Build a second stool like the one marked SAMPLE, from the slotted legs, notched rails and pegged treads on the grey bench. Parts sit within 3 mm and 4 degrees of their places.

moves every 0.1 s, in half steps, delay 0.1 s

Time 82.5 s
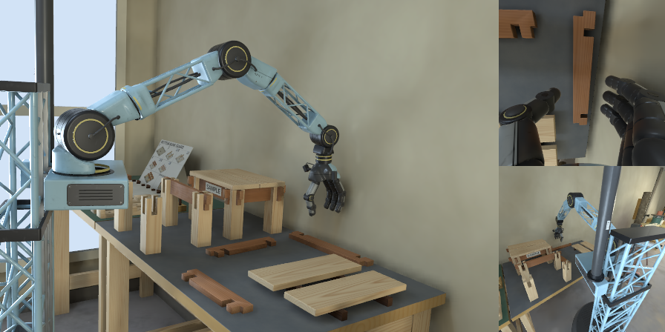C509 R577608689504600506581493559077t500449676i530550678m500550678r470549678e488485636

R519596495
R512570503497498501500
R510554503r500504500
R509530505
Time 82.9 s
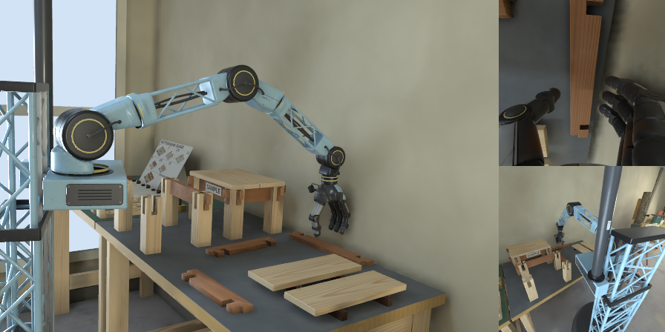C509 R580623687504600503580495559076t500449676i530549678m500548678r470546678e491495637

Rr500506499
Rm500503499r500506499
R506504506m500504499
Rr500507499
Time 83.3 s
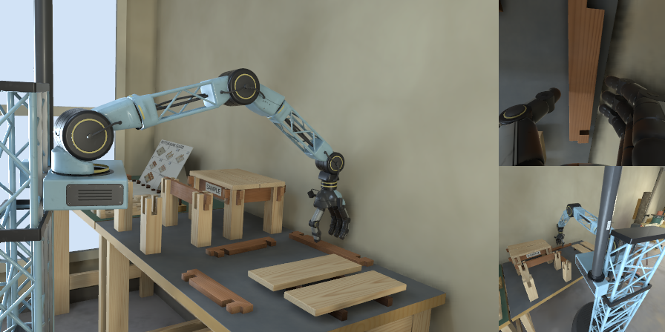C509 R581627687505600504580494559075t500449676i530549678m500548678r470546678e492497638

R507506508m500504500r500507499
R510516511494498510500m500504500r500507499
R511530513493498512500m500504500
R513544514492498514500r500507499
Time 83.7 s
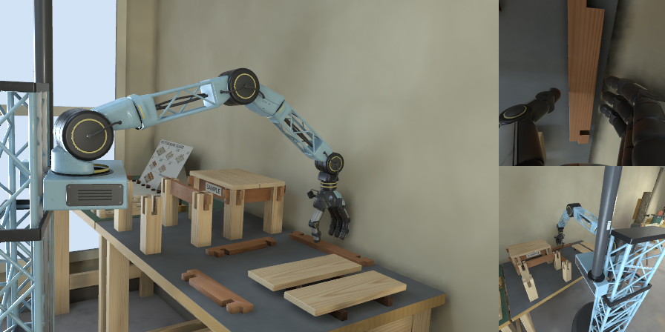C509 R581628686506600504581493559077t500449676i530549678m500549678r470548678e492497638

R513548514r500508499
R513544514
R511536513m500504500
Rr500509499
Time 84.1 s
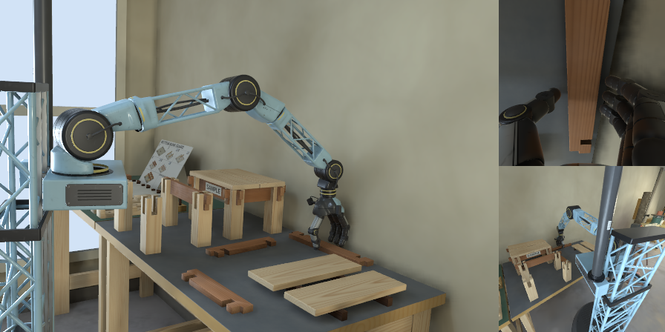C509 R581635687506600504581493558077t500449676i530549678m500549678r470548678e493502639

R514510513
Rm500504499
Rr500509499
hold
R513494514t500499501
R513476514
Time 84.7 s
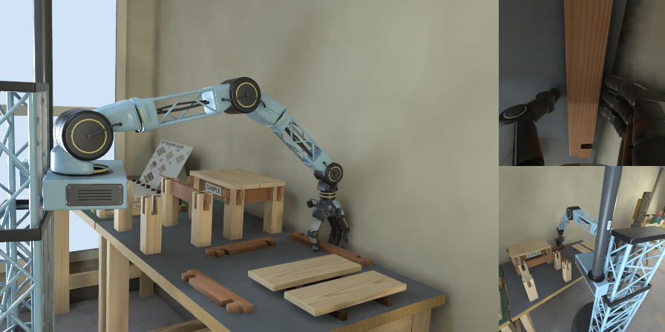C509 R581636687506600504581493558077t500449675i530549678m500549678r470549678e493503639

R513456514i500500499
R515440514r500510498
R515444514i500502499
R515464514m500507499
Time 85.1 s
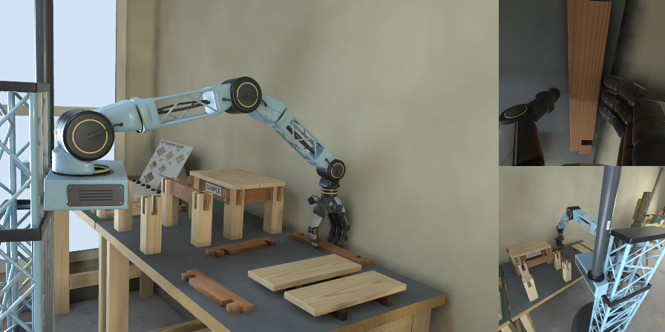C509 R580632686502600502581498558076t500448676i530547678m500547678r470547678e493502638

Ri500504500r500513498
Rm500508499
R517482515i500505500r500514498
hold
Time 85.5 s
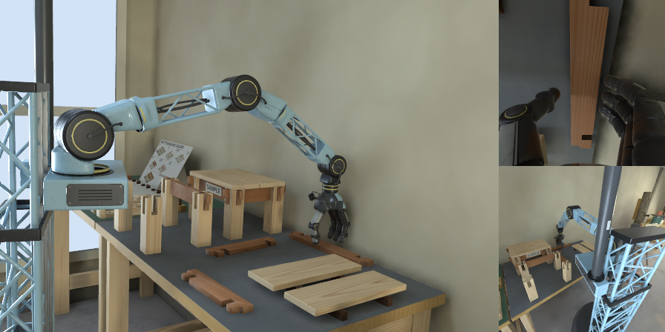C509 R580630686500600501581499559076t500448676i530548678m500548678r470547678e493501638

R521486519497496501500i500505500m500509499r500515498
R523492520498494499500
R525508521m500509499r500516498
R525520521m500509499
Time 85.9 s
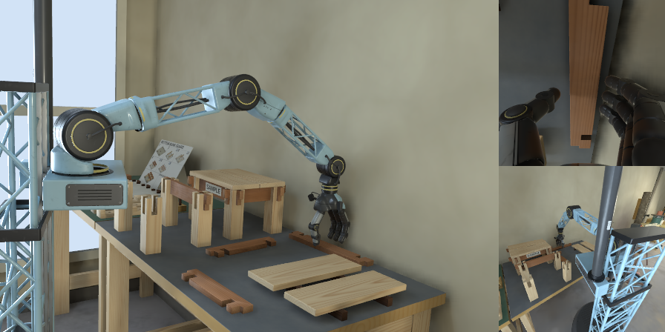C509 R580630686503600503581496559077t500448676i530550678m500548678r470547678e493501638

R523528520m500509499r500516498
R520530521m500508499
R521530519r500514497
R519532518r500516497
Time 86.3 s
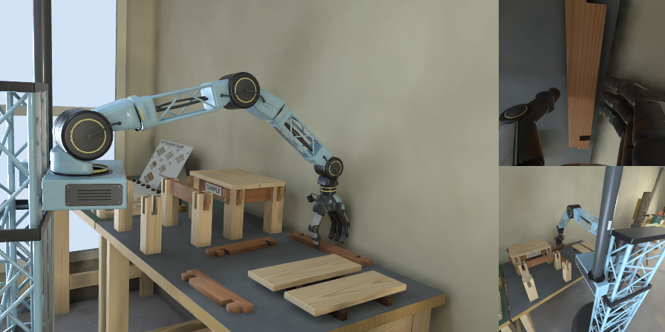C509 R581631687506600505581492558076t500448676i530548678m500548678r470547679e493500638

R505506503500500500500
Ri500505499
Ri500503500r500515497
R506494506i500498500m500502500r500511498
